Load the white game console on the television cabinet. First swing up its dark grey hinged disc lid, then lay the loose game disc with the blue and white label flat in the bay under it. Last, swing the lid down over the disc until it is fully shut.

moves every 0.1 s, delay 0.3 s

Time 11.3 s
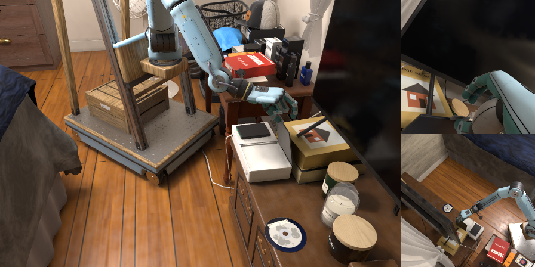C536 R567638461556581481577441474035t515522624i524572625m506572625r490540566l479539560e469543518

R465513457500505500500
R480523449500508500500
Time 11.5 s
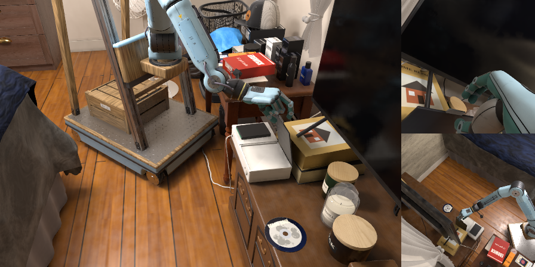C536 R562637459556581481577441474035t516522624i524572625m506572625r490540566l479539560e466542518

R493530444500510500500
R500533441500512500500
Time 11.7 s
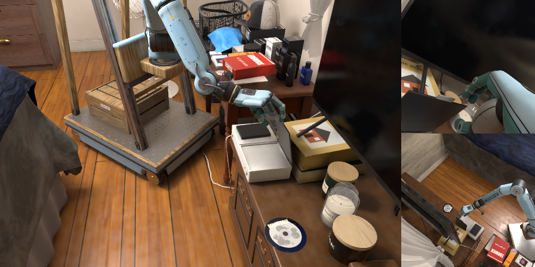C536 R555638454555581480576441473035t515522624i524572625m506572625r490540566l479539560e462543517

R503534441500512500500
R505534441500512500500
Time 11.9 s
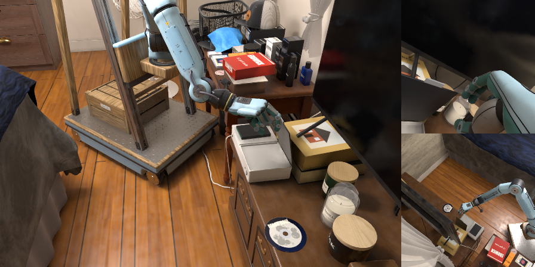C536 R552642446555581478575441470036t515521624i524572625m506572625r490540566l479539560e460546514

R505534441500512501500
R505534440500512501500
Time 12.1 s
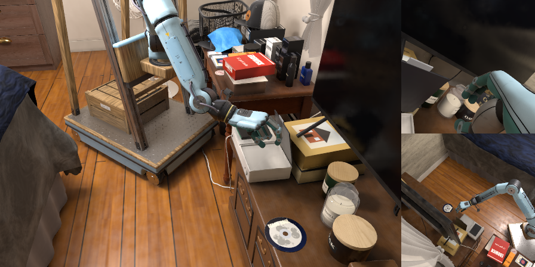C536 R552648436553581475573441465036t515521624i524572625m506572625r490540566l479539560e461552508

R505534440499513501500
R504534440499513500500
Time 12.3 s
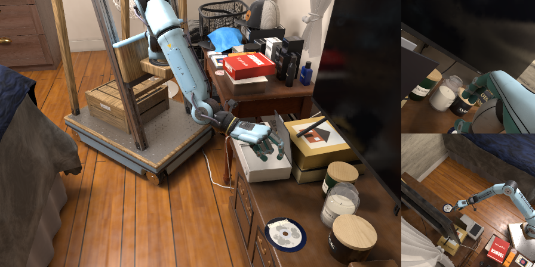C536 R553653426551581472571442460036t515521624i524572625m506572625r490540566l479539560e463559503

R505533442499512500500
R505532444500512500500
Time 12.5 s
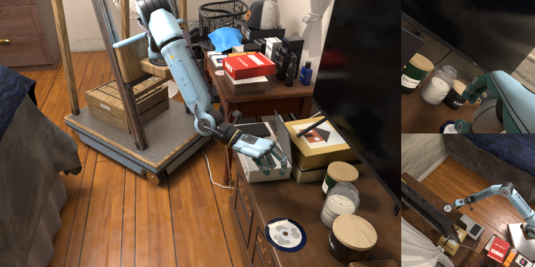C536 R554659417549582469569442455036t515521624i524572625m506572625r490540566l479539560e466566499

R504527452500510500500
R504521461499508500500
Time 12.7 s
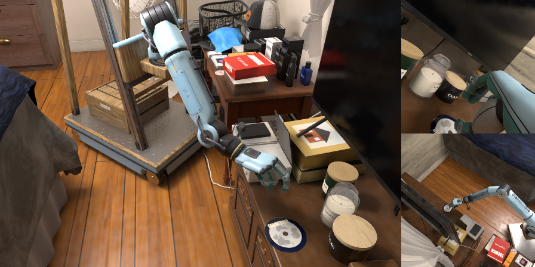C536 R554665407547582466565442451036t515521624i524572625m506572625r490540566l479539560e469574495

R502513475499505500500
hold
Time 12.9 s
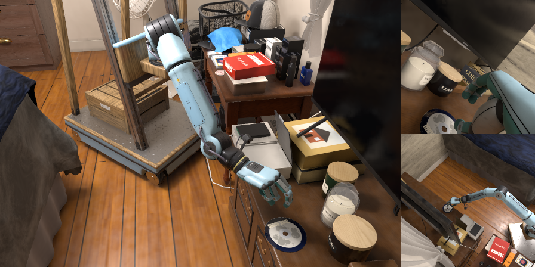C536 R555670398544582463562443447036t515521624i524572625m506572625r490540566l479539560e472582492

hold
hold
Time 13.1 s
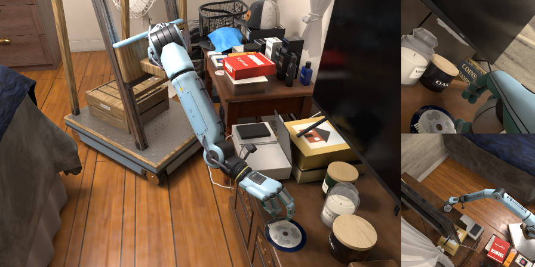C536 R555674391543582462560443444036t515521624i524572625m506572625r490540566l479539560e475589490

hold
hold
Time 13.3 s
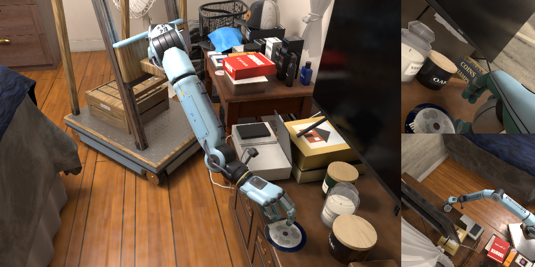C536 R556675389542582461559443444036t515521624i524572625m506572625r490540566l479539560e476593489

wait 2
R500497500
hold
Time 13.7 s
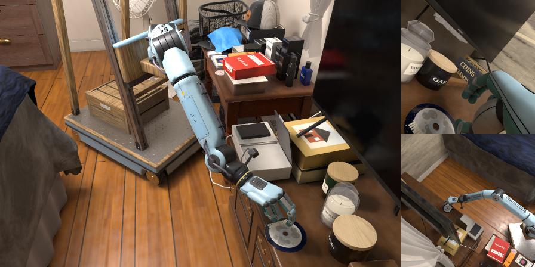C536 R556675389542582461559442444036t515521624i524572625m506572625r490540566l479539560e476593489

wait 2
R507508498500501500500
R514517496
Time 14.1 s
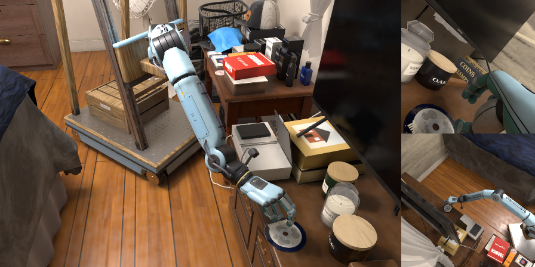C536 R556675389542582461559442444036t515521624i524572625m506572625r490540566l479539560e476593489

R519525495500501501500
R517525495
R512522497
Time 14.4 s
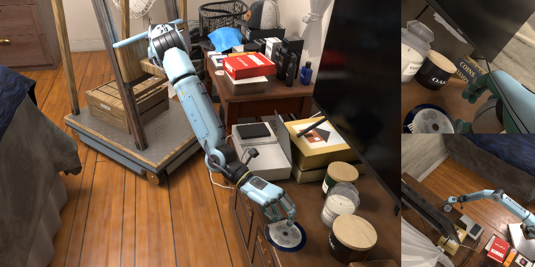C536 R556675389542582460559442444036t515521624i524572625m506572625r490540566l479539560e476593489

R505518498
R496511499
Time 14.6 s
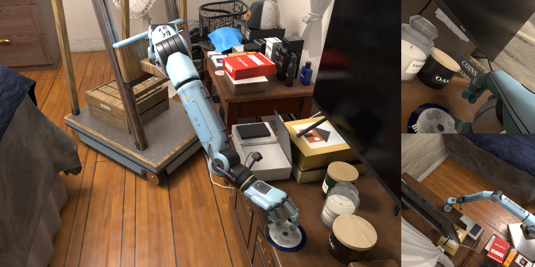C536 R559679388542582460559443443036t515521624i524572625m506572625r490540566l479539560e479598488

R488504498
R483501498
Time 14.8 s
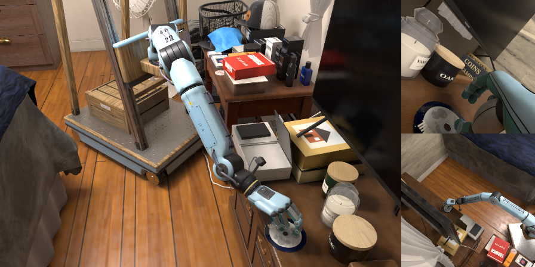C536 R561683387541582460559443443036t515521624i524572625m506572625r490540566l479539560e481602488

R481499498
R483499498t499500500
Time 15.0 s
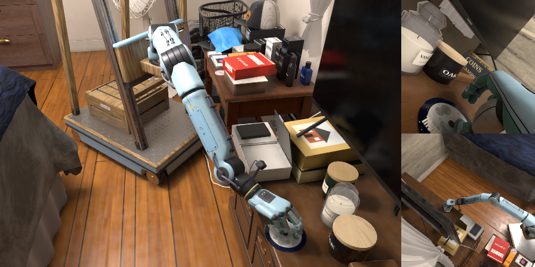C536 R561686387541582460559443443036t515521624i524572625m506572625r490540566l479539560e482605488

R487498499
R492494500t499499501
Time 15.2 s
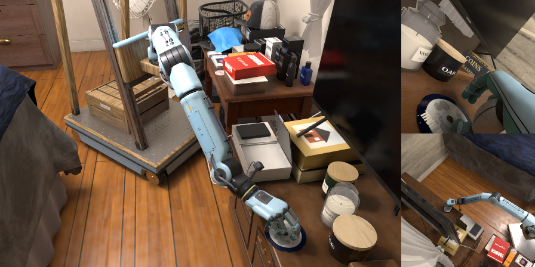C536 R559687386541582460559443443036t516522624i524572625m506572625r490540566l479539560e480605487

R496490500
R498486500
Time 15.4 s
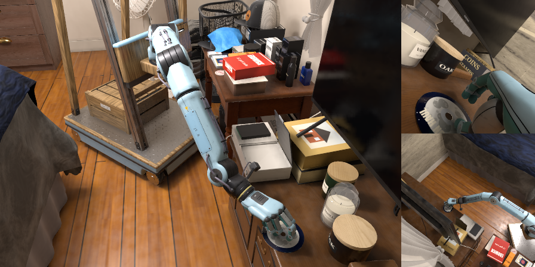C536 R556687386541582460559443443035t516522624i524572625m506572625r490540566l479539560e479604487

R500485500
R500487501
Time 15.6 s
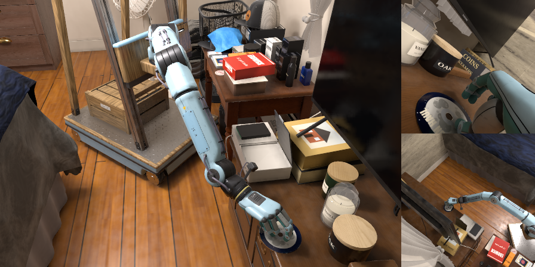C536 R555686386541582460559443443035t515522624i524572625m506572625r490540566l479539560e478604487

hold
hold
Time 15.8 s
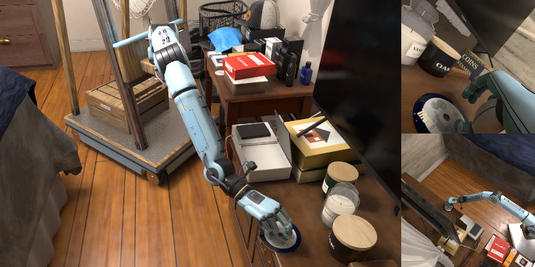C536 R554685386541582460559443443036t515521625i524572625m506572625r490540566l479539560e477602487

hold
hold
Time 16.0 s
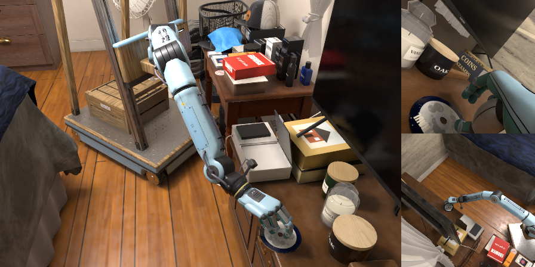C536 R554683386541582460559443443036t515521625i524572625m506572625r490540566l479539560e477601487

R506503501
R511508502
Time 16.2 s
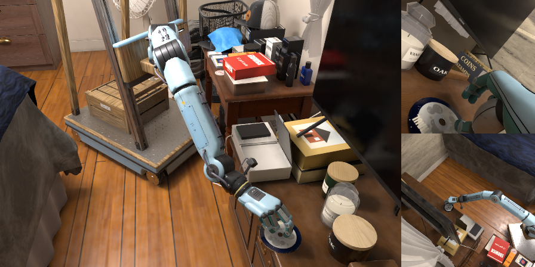C536 R554682386541582460559443443036t515521625i524572625m506572625r490540566l479539560e477600487

R511513503
R506513502
R497509500e497511497
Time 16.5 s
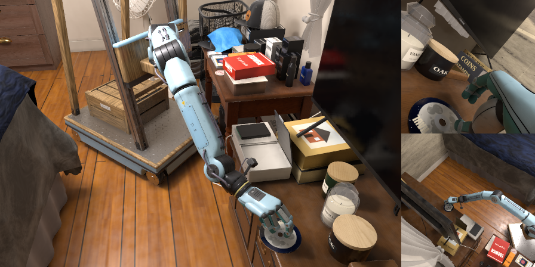C536 R555683386541582460559443443036t515521625i524572625m506572625r490540566l479539560e477600487

R491504499
R488502499t500499500
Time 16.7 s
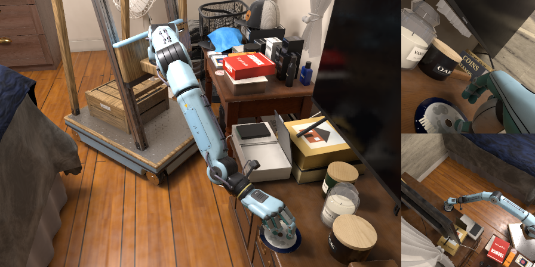C536 R557685386541582460559443443036t515521625i524572625m506572625r490540566l479539560e479602487

R489500499t500498500
R492496500t499497500
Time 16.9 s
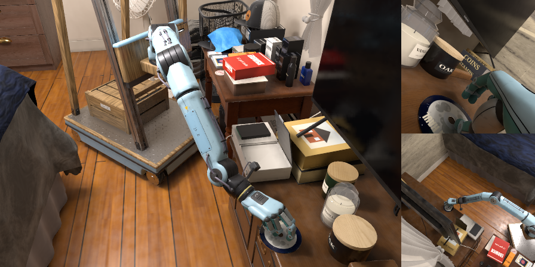C536 R556687386541582460559443443034t515523625i524572625m506572625r490540566l479539560e479604487

R495491500t499495500
R498487501
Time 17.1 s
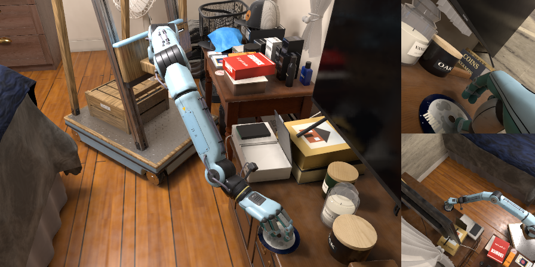C536 R555687386541582460559443443033t516524624i524572625m506572625r490540566l479539560e477604487

R499485501t500498500
R500487501t500501500
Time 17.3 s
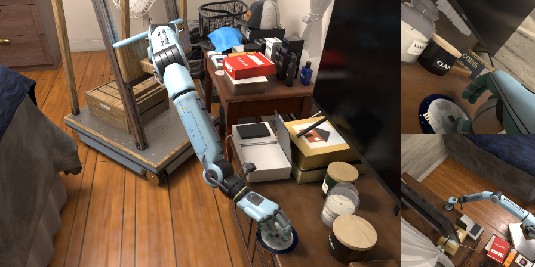C536 R553687386541582460559443443034t515523624i524572625m506572625r490540566l479539560e476604487

hold
hold
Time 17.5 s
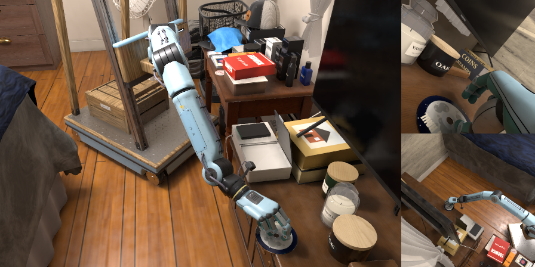C536 R553685386541582460559443443037t515520624i524572625m506572625r490540566l479539560e476603487

hold
hold
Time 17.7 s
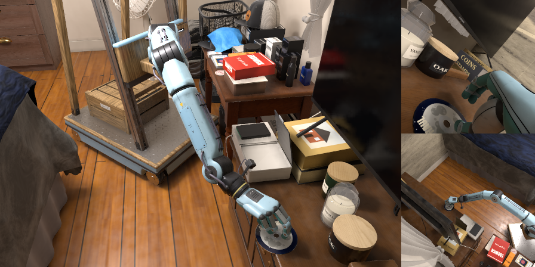C536 R553683386541582460559443443037t515520624i524572625m506572625r490540566l479539560e476601487

hold
R490498504497498496500t500502500i500498500m500498500
R480498507494497492500t500505500i500495500m500495500
R467499511490496488500t500505500i500495500
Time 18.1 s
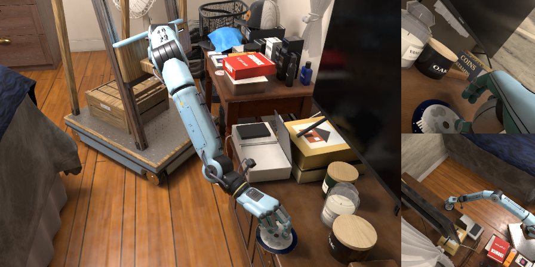C536 R553683386541582460559443443036t515521624i524572625m506572625r490540566l479539560e476601487

R461499513488495486500t500505500i500495500m500495500
R459501514486494485500t500502500i500499500m500499500
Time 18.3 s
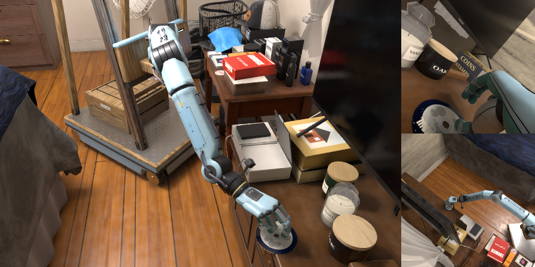C536 R552683386543581459559441444034t515522624i524572625m506571625r490540566l479539560e475601487

R461504513486494484500t500507498i500497499m500497499r500500498l500500499
R472515512486493483500t499500500i500499500m501500500r500499500l501500500
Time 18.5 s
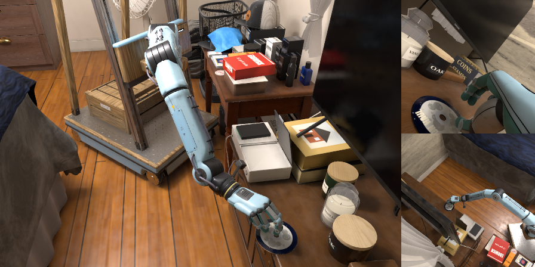C536 R547682387549576456556434449027t515526624i524568625m506567625r490540566l479539560e471601486

R483525509487493483500t500504499i500497499m500497499r500500499l500500499
R495530506489493485500t501507498i499496499m500496498r500500498l500500498
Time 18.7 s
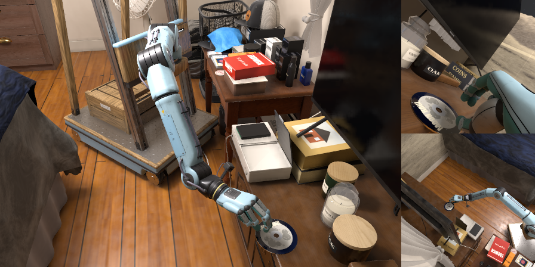C536 R541682389556568452552427456024t515527624i524567625m506566625r490540566l479539560e465603486

R503527504490494487500t500499500i500500501m500500501r500500501l500500501
R512518501492496490500t500497501i500502501m500502501l500500501
